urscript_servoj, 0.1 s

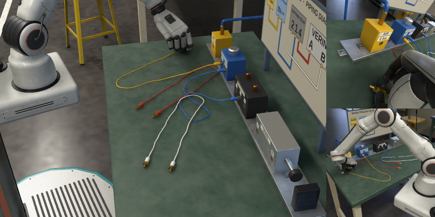R joints -22 41 94 -68 61 121, 698 105 849, 19 4 -98, 24 -97 1, 0, tips 24 52 154, 26 79 156, 9 63 89, -14 60 80, -31 59 72. Torso joints 538. Base. Camera -72 -1438 1778, 32 75 -58, 91 -42 -4
servoj([-0.3861, 0.7214, 1.6490, -1.1909, 1.0721, 2.1142])
rq_move(255)
set_thumb([0.024, 0.052, 0.154])
set_index([0.026, 0.079, 0.156])
set_middle([0.009, 0.063, 0.089])
set_ring([-0.014, 0.060, 0.080])
set_little([-0.031, 0.059, 0.072])
set_torso([0.538])
set_base([0.000, 0.000, 0.0000])

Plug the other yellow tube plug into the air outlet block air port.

servoj([-0.3777, 0.6897, 1.6405, -1.1736, 1.1276, 2.0910])
rq_move(254)
set_thumb([0.025, 0.060, 0.151])
set_index([0.027, 0.071, 0.152])
set_ring([-0.015, 0.061, 0.079])
set_base([0.000, 0.000, -0.0001])
